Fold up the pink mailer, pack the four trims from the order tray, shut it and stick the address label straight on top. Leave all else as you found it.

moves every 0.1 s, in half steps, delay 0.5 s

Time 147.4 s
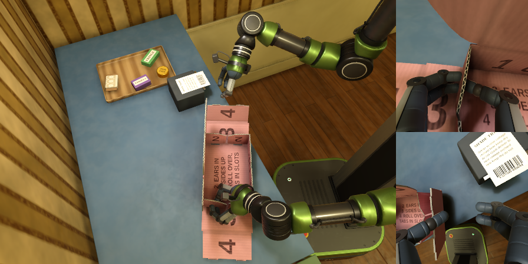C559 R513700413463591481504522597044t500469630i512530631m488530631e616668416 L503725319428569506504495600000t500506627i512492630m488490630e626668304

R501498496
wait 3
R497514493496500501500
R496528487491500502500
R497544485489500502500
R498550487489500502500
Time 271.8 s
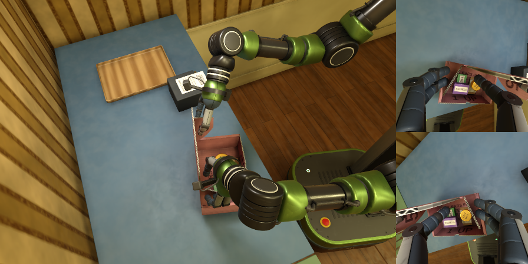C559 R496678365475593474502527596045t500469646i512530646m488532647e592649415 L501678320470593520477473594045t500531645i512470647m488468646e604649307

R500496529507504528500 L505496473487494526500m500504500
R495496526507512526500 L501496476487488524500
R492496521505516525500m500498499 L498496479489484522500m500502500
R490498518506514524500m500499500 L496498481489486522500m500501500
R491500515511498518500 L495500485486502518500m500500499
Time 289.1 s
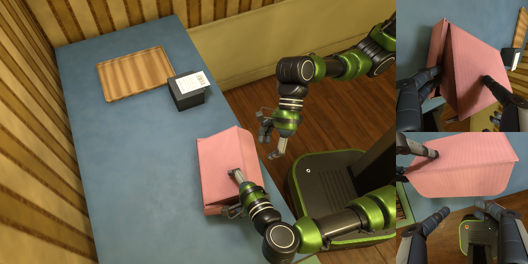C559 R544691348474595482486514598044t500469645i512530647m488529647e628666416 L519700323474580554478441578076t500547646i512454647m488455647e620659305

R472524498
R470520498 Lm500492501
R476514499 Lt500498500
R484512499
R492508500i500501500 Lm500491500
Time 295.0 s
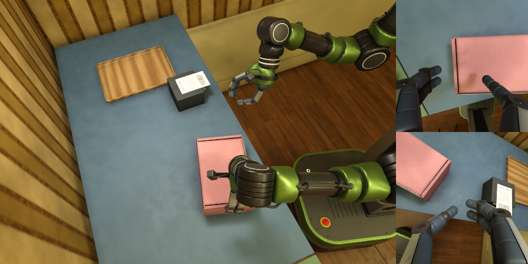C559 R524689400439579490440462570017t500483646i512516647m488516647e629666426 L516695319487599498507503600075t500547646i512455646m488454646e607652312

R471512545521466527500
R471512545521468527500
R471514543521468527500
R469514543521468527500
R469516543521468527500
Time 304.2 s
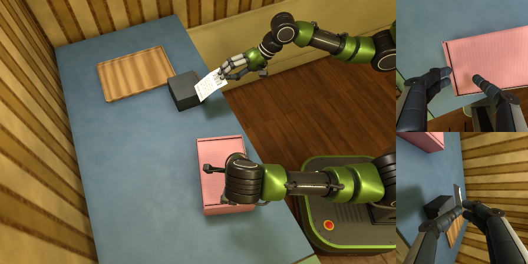C559 R515684412410535473467406490000t500493645i512508646m488507646e644667422 L514696321489599499516502599039t500528645i512472646m488472646e603649309

R514500368501510496500
R514500368499510496500
R516500369499510496500
R515500373501510496500
R513502382501508496500
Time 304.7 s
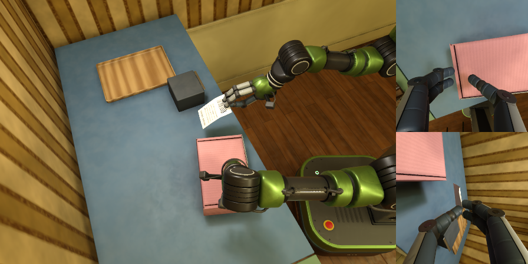C559 R518685380409538482463408492000t500493645i512508646m488507646e642666416 L512697319489599499514502599029t500523645i512477646m488477646e602648308

R507512412501506496500
R499522445 L502498502
R494528476 L499498504
R495530493 L495498507
R500528500 L486500518500500498500
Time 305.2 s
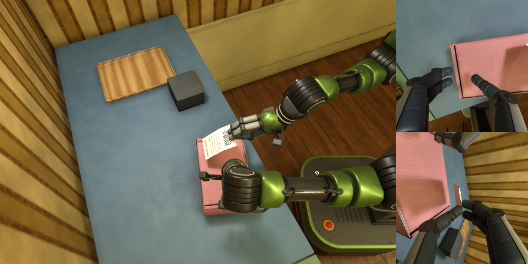C559 R520685354409541489460409495000t500493645i512508646m488507646e634663404 L512697318489599499514502599034t500526646i512475646m488475646e602648308

R505528503 L478502530501500496500
R509528504 L469504551
R514528503 L464506568501500496500
R516528503 L465510583
R520528504 L469514586
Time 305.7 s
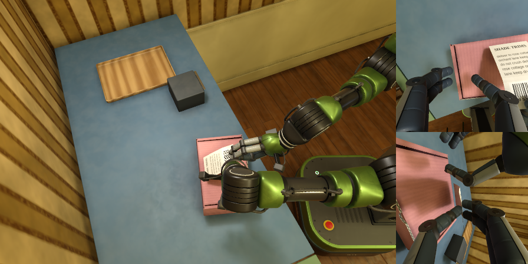C559 R520691344410542491458409495000t500493645i512508646m488507646e632661400 L512697319489599499514502599034t500526646i512475646m488475646e601647308

R520526504 L478520581
R516522503 L484522568
R510514502 L493524546
R506508501 L499524526
R500504500 L502524511
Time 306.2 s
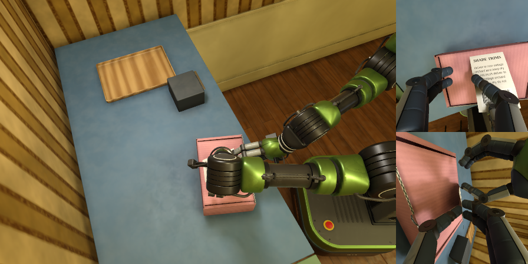C559 R522697344410542491458409495000t500493645i512508646m488507646e634662402 L504699332492600500514501599034t500526646i512475646m488475646e592639314

R498504500 L501520504
R496502501 L502516500
L502512500
L504512501
Ri500499500
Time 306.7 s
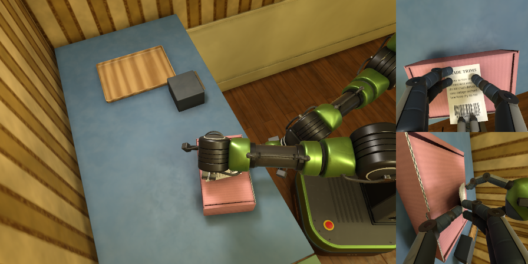C559 R524701345410542491458409495000t500493645i512508646m488507646e635663402 L501705343493600500514502599034t500526646i512475646m488475646e589635319

hold
hold
R498496502t500502500i500499500m500499500 L504512499
R498492502498502500500t500499500m500499500
R498490502494504499500t500498500i500501500m500502500 Lm500500501
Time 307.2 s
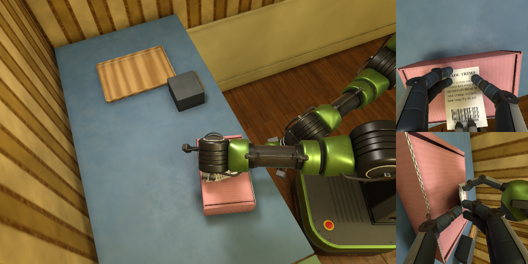C559 R524702345410542491458409495000t500493645i512508646m488507646e635662402 L501706344492600500514501599034t500526645i512475646m488475646e587633319

R498492502488506498500t500497500i500503500m500503500
R498494502478512498500t500496500i500505500m500505500
R500498502470518498500t500493500i500506500m500506500
R502500502464522497500t500492500m500505500 Lm500499502
R501500504462522497500t500493500
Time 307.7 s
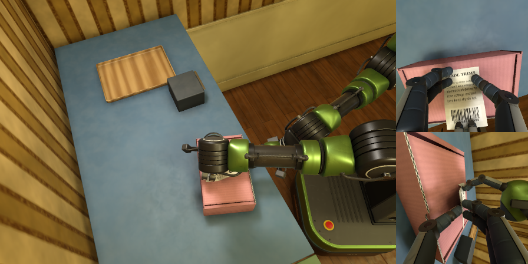C559 R523701345410542491458409496000t500492646i512508647m488507647e635662402 L501706344492600500514501599034t500526645i512475646m488475646e587633319

R501500504460522496500t500495500
R502500502462522497500i500501500
R504500503470518496500
R506500501478512498500 Lt500501501
R508500502488506500500t500501500 Lm500498502
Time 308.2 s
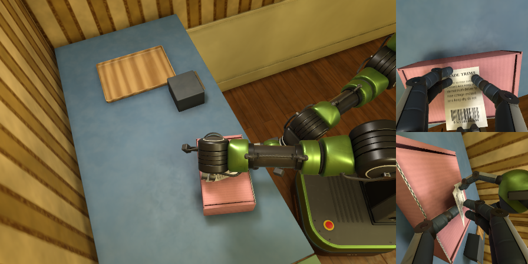C559 R523700345410542493457412519012t500484645i512514646m488514646e636663404 L501706344492600500514501599034t500526645i512475646m488475646e587633319

R508500500
R510498500
R510498500t500503499 Lm500498501
R512498500t500504499
R513496498 Lt500501500m500497501
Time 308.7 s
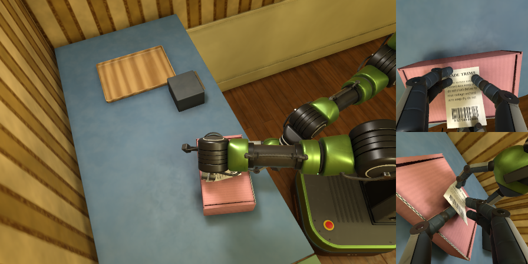C559 R523701346410543496460420545017t500481646i512515646m488515647e637664406 L501706344492600500514502599034t500526645i512475646m488475647e587633319

R515496499t500505499
R514496501t500505498
R516498501t500506498
R516498501
R516498501t500506497
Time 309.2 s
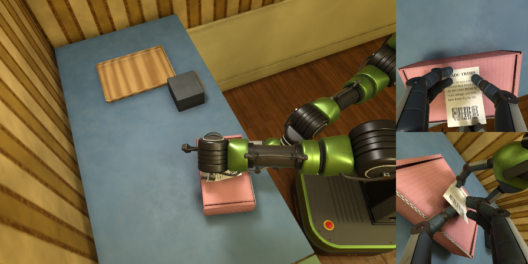C559 R524701346410543496460421546017t500481646i512515646m488515647e638664406 L501706344492600500514501599034t500526646i512475646m488476647e587633319

R512498500t500504498
R510498500 Lm500496502
R510498500
R512498500
R516498501t500502499
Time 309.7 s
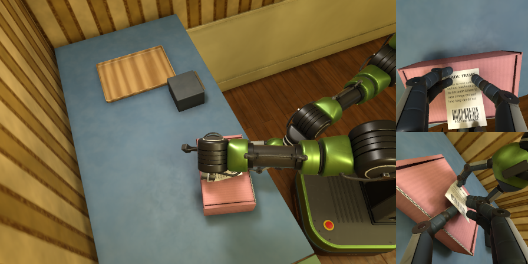C559 R526700346410543496460421546014t500484646i512515646m488515647e640665407 L501706344492600500514501599034t500526645i512475646m488476646e587633319

R520498502t500499501 Lt500501501m500495502
R518500504t500497501
R512500502
hold
Lt500502501
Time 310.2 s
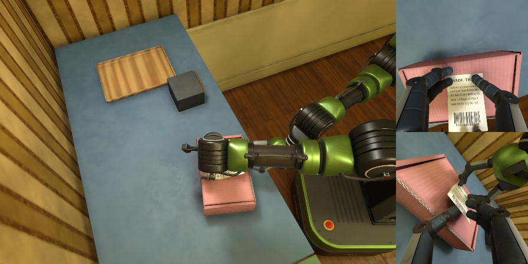C559 R529700346410543496460421546011t500487644i512515646m488515647e642665408 L501706344492600500514501599034t500526645i512475647m488476646e587633319

Lm500495502
hold
Lm500494501
hold
R500500500
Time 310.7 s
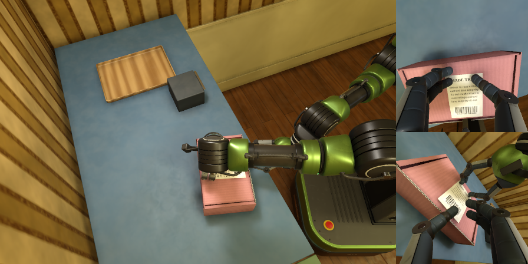C559 R531700346410543496460421546014t500484645i512515646m488515647e643666409 L501706344492600500514501599033t500526646i512475647m488476647e587633319

hold
Lm500494502
R500500502 Lt500503500
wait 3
R503492527 L506502499
R505484558 L508492500
R501478590 L516490499t500502501
R495476605 L524492501t500499500
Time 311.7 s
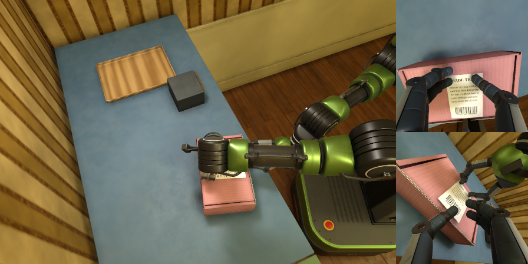C559 R531700347410543496460421546014t500484645i512515646m488515647e643666409 L501706344492600500514501599034t500526645i512475646m488476646e587633319

R486478613 L522500500m500502499
R477480614 L516508501m500505499
R471482615 L508512502t500499500
R467484614 L504512501m500503499
R468486612 Lm500503499
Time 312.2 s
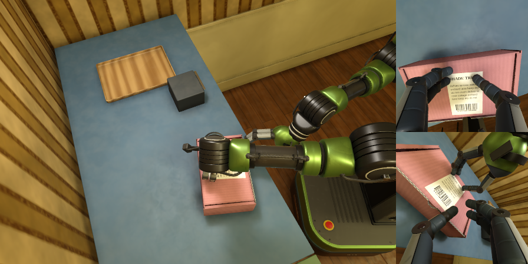C559 R531697359410543495460421546014t500484645i512515646m488515647e648667415 L503705344492600500514501599039t500528646i512475646m488470648e590637319

R468486608 L504508501500500500500
R473488593 L504500501m500504500
R480492569 L506492499
R490494541 L518484502500500502500
R496496518 L532478502499500504500
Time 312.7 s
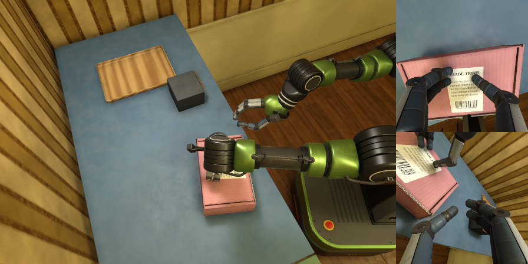C559 R525694385410543495460421546014t500484645i512515646m488515647e650668419 L504706344492600499514502599035t500526645i512475646m488473647e592638319

L548484503498500508500m500499500
L554496505498500510500
L542512502
R502500500 L524520501499500504500
L508520500
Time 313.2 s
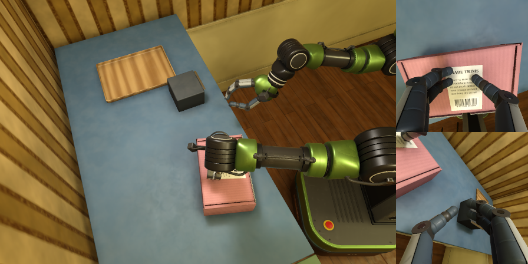C559 R520692399410543495460421546014t500484645i512515646m488515647e648668421 L506705344491600499514502599033t500526646i512475647m488476647e595642319

L502516500
hold
hold
hold
hold
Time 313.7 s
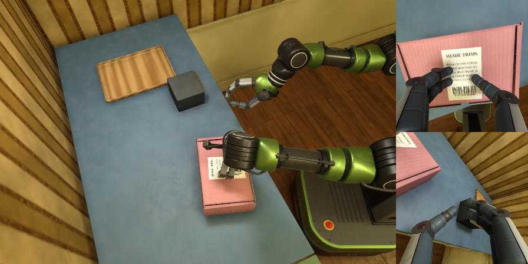C559 R520692399410543496460421546014t500484645i512515646m488515647e648668421 L514706345486599498514503599034t500526646i512475647m488475647e605650318

L502498498
L504490499
L518482502499500504500
L534478503500500508500
L550484504500500510500
L556496505498500510500
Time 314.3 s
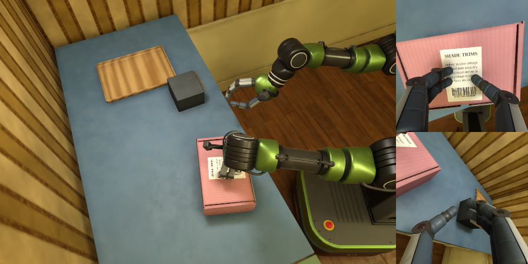C559 R520692399410543496460421546014t500484645i512515646m488515647e648668421 L514707345487599499514503599034t500526645i512475647m488475646e605650318

L542510504498500508500
L522520502
L506520501
L502516500
hold
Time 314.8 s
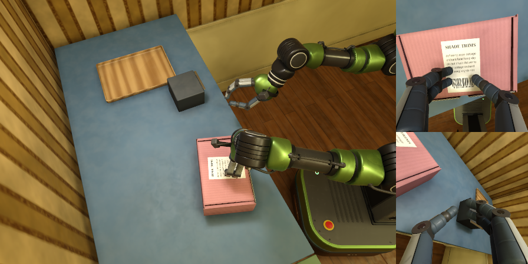C559 R520692399410543496460421546014t500484645i512515646m488515647e648668421 L521704345481598498513504599034t500526646i512475647m488475647e614656318

L502506498
hold
hold
hold
Rt500491500i500509500m500509500 L503482495t500510500i500491500m500490500
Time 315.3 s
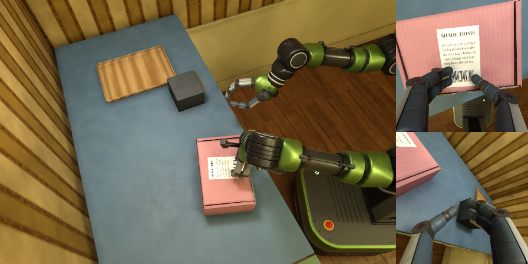C559 R520692399410543496460421546014t500484645i512515646m488515647e648667421 L523707346480598498513505599034t500526645i512475647m488475647e618658318

Rt500486500i500514500m500514500 L502456488t500515500i500489500m500486500
L502432468t500513500m500488500
L507426444t500505500m500495500
L510434420
L511446404t500498500
Rm500501500 L510456400
L509462402
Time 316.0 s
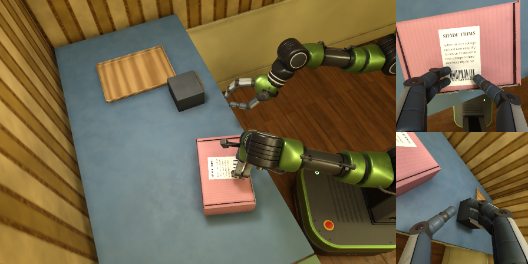C559 R520692399410543496460421546031t500475645i512523647m488523647e648668421 L523703344480598498513505599052t500536645i512468647m488466647e618658317

L508468418
L506474438
L505484464
hold
hold
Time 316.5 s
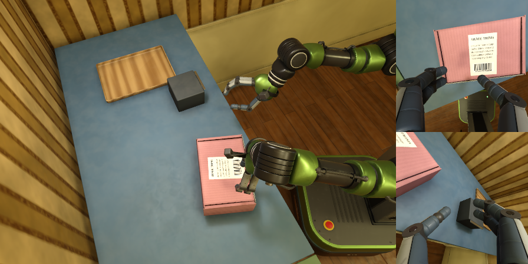C559 R520692399410543496460421546041t500470645i512529647m488529647e648668421 L525689324479598498513504599056t500537645i512464646m488464647e617658310

L502498500
hold
hold
hold
hold
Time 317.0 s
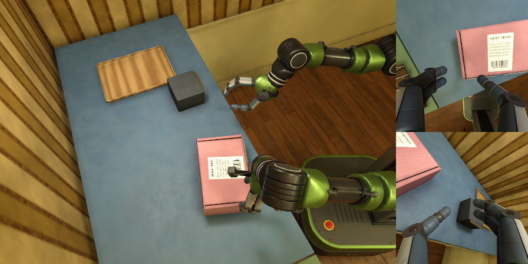C559 R520692399410543496460421546042t500470645i512529647m488529647e648668421 L526686316480598498513505599056t500537645i512464646m488464647e617657308

R504498501
hold
hold
hold
hold
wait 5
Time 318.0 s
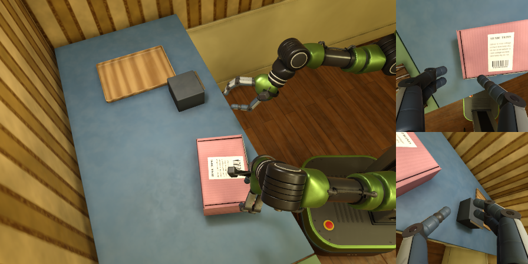C559 R521692399410543496460421546042t500470645i512529647m488529647e649668421 L526686316480598498513505599056t500537645i512464646m488464647e617657308

hold
hold
hold
hold
hold
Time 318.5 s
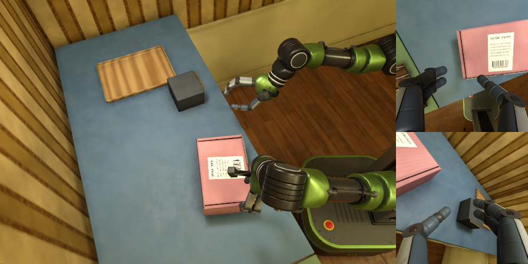C559 R521692399410543496460421546042t500470645i512529647m488529647e649668421 L526686316480598498513505599056t500537645i512464646m488464647e617657308

done
